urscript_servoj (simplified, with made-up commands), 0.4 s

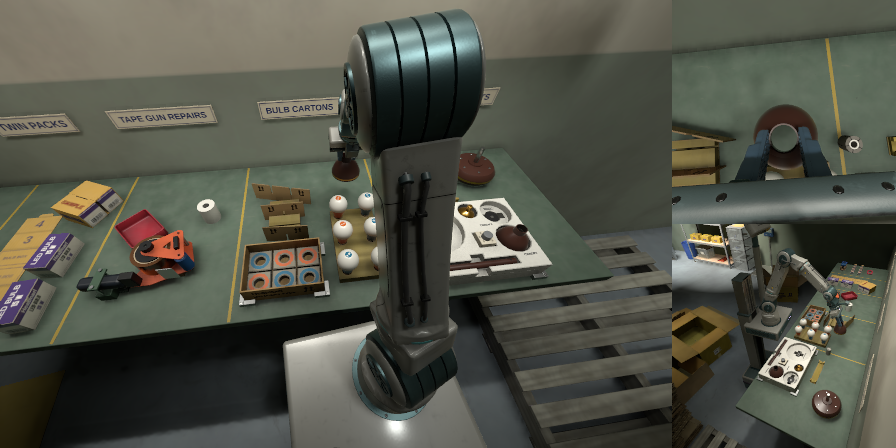R joints -16 17 -23 110 14 29 -9, 604 -34 196, 44 -4 -90, -10 -99 -1, 30. Torso joints 513. Base. Camera -3 133 668, 60 -13 -79, -22 -98 0
servoj([-0.2872, 0.2946, -0.4092, 1.9176, 0.2415, 0.5016, -0.1627])
rq_move(185)
set_torso([0.513])
set_base([0.000, 0.000, 0.0000])

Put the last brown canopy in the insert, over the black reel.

servoj([-0.0941, 0.2255, -0.4181, 2.0142, 0.3063, 0.4832, -0.3466])
rq_move(190)
